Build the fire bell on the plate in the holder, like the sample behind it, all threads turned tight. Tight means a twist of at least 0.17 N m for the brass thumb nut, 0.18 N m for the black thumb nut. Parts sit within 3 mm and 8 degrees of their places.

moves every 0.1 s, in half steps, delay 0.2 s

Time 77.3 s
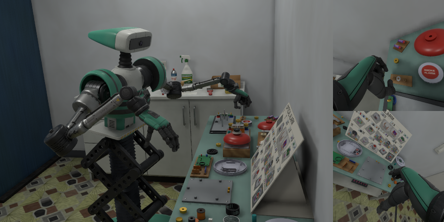C516 R489616538499600499592500460096t515488623i521606624m504606625r487607622l472604602e394611555 L607649742499600502404500471015t518474607i518432607m507457574r490460566l479461559e507617767

hold
L500504500
L500520500
L501536498499500502500
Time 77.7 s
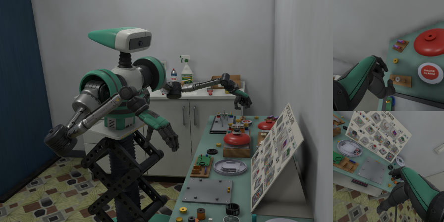C516 R489616538499600499592500460096t515488623i521606624m504606625r487607622l472604602e394611555 L607650742500600501404500471015t518474607i518432607m507457574r490460566l479461559e506617767

L501546498
L503548499
L500544500
L500534500
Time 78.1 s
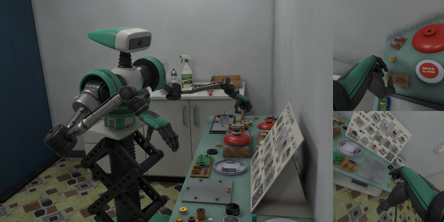C516 R489616538499600499592500460096t515488623i521606624m504606625r487607622l472604602e394611555 L607658742499600501404499471015t518474607i518432607m507457574r490460566l479461559e506620766

L500524500
L500518500
L500512500
hold
